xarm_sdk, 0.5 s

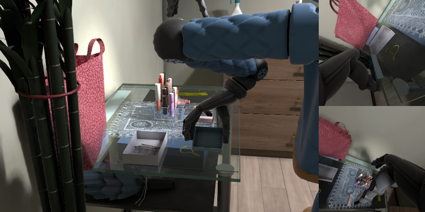R 538 -128 388, 0 0 -100, 100 0 0, 96, tips 17 -13 122, 29 106 124, 6 107 125, -18 107 121. L 376 83 89, -7 31 -95, -93 -36 -5, 82, tips 16 -1 124, 28 -94 125, 6 -105 124, -18 -103 119. Camera 20 982 550, 46 -81 -36, -88 -48 -3
right.set_servo_cartesian([538.5, -128.5, 388.4, -179.9, 0.0, 90.0])
right.set_gripper_position(850)
right.move_thumb(16.8, -12.7, 121.9)
right.move_index(29.1, 105.9, 123.5)
right.move_middle(5.6, 107.0, 124.6)
right.move_ring(-18.0, 106.8, 121.1)
left.set_servo_cartesian([375.6, 82.7, 88.6, -177.1, 18.6, -68.2])
left.set_gripper_position(725)
left.move_thumb(16.2, -1.3, 124.0)
left.move_index(27.9, -94.4, 124.8)
left.move_middle(5.6, -105.1, 123.9)
left.move_ring(-17.6, -102.7, 119.3)

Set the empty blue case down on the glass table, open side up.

right.set_servo_cartesian([538.5, -128.5, 388.5, -179.9, 0.0, 90.0])
left.set_servo_cartesian([349.5, 79.4, 59.5, -174.3, 40.1, -65.1])
left.set_gripper_position(588)
left.move_thumb(16.9, -10.6, 124.4)
left.move_index(26.9, -85.4, 125.8)
left.move_middle(5.6, -104.5, 123.9)
left.move_ring(-17.1, -102.2, 119.3)
